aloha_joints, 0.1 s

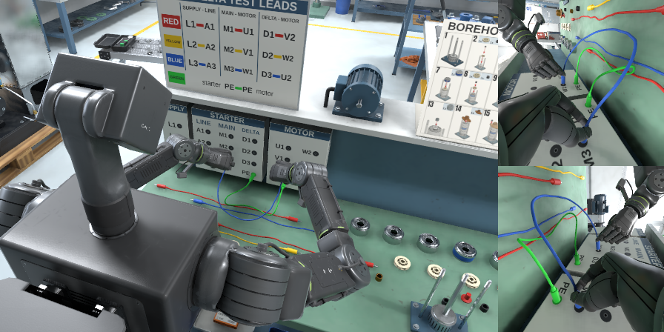R joints 46 28 -43 78 68 -46 -84, 669 -115 117, 72 1 -69, -1 100 0, 0, tips 13 32 104, 14 47 105, 5 37 59, -9 34 53, -17 32 48. L joints 44 22 -41 79 57 -48 -77, 666 75 116, 72 1 -69, -2 100 0, 0, tips 13 -31 104, 14 -45 105, 5 -37 60, -9 -33 53, -18 -33 48. Torso joints 801. Base. Camera -260 -311 889, 75 25 -61, 33 -94 2
[0.774, 0.390, -0.721, 1.382, 0.995, -0.829, -1.340, 0.00, 0.013, -0.031, 0.104, 0.014, -0.045, 0.105, 0.005, -0.037, 0.060, -0.009, -0.033, 0.053, -0.018, -0.033, 0.048, 0.800, 0.489, -0.745, 1.359, 1.179, -0.810, -1.465, 0.00, 0.013, 0.032, 0.104, 0.014, 0.047, 0.105, 0.005, 0.037, 0.059, -0.009, 0.034, 0.053, -0.017, 0.032, 0.048, 0.801, 0.000, 0.000, 0.000]

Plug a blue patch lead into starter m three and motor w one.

[0.788, 0.382, -0.721, 1.355, 1.008, -0.828, -1.358, 0.00, 0.014, -0.042, 0.100, 0.016, -0.033, 0.101, 0.005, -0.037, 0.058, -0.009, -0.033, 0.052, -0.017, -0.034, 0.046, 0.814, 0.478, -0.744, 1.331, 1.189, -0.811, -1.483, 0.00, 0.014, 0.044, 0.100, 0.016, 0.034, 0.101, 0.005, 0.037, 0.057, -0.009, 0.034, 0.051, -0.016, 0.033, 0.047, 0.801, 0.000, 0.000, 0.000]
